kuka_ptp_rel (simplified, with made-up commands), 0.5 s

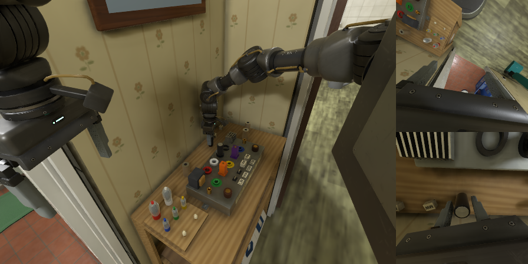R joints 70 50 -114 50 -51 14 100, 505 -588 40, 0 0 -100, 4 100 0, 43. L joints 121 3 -111 79 -78 34 163, 559 62 453, 0 0 -100, 0 100 0, 110. Torso joints 876. Base. Camera 308 203 671, 26 -77 -58, -96 -28 -6

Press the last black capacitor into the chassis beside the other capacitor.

R: PTP_REL {A1 -0.07, A2 -0.03, A3 0.03, A4 -0.04, A5 0.00, A6 -0.02, A7 0.02}
R: GRIP(0.4)
L: PTP_REL {A1 -0.01, A2 -0.03, A3 -0.02, A4 -0.05, A5 0.00, A6 0.02, A7 -0.03}
